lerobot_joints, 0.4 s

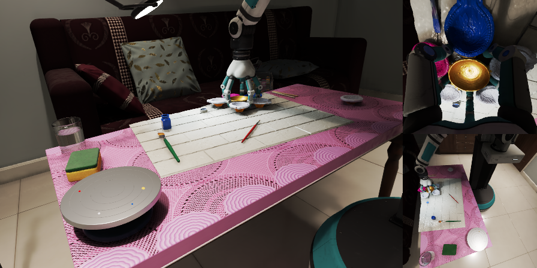R joints 85 74 66 0 39 -130, 116 -650 25, 0 -3 -100, 70 71 -2, 93, tips 0 -60 147, 50 -16 147, 31 42 147, -31 42 147, -49 -16 147. Torso joints 554. Camera 719 95 303, -46 -80 -39, -85 52 -6
{"j1.pos": 85.1, "j2.pos": 73.6, "j3.pos": 65.7, "j4.pos": 0.1, "j5.pos": 38.7, "j6.pos": -130.4, "grip.pos": 59, "thumb_x.pos": 0.0, "thumb_y.pos": -59.5, "thumb_z.pos": 147.0, "index_x.pos": 49.6, "index_y.pos": -16.0, "index_z.pos": 147.1, "middle_x.pos": 30.9, "middle_y.pos": 42.5, "middle_z.pos": 147.0, "ring_x.pos": -30.7, "ring_y.pos": 42.2, "ring_z.pos": 147.1, "little_x.pos": -48.6, "little_y.pos": -16.0, "little_z.pos": 146.9, "t1.pos": 554.3}

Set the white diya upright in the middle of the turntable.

{"j1.pos": 85.0, "j2.pos": 73.6, "j3.pos": 65.7, "j4.pos": 0.1, "j5.pos": 38.6, "j6.pos": -130.4, "grip.pos": 47, "thumb_x.pos": 0.0, "thumb_y.pos": -43.6, "thumb_z.pos": 147.0, "index_x.pos": 41.5, "index_y.pos": -13.9, "index_z.pos": 147.1, "middle_x.pos": 26.0, "middle_y.pos": 35.8, "middle_z.pos": 147.1, "ring_x.pos": -27.6, "ring_y.pos": 37.0, "ring_z.pos": 147.2, "little_x.pos": -46.5, "little_y.pos": -14.9, "little_z.pos": 147.1, "t1.pos": 554.3}
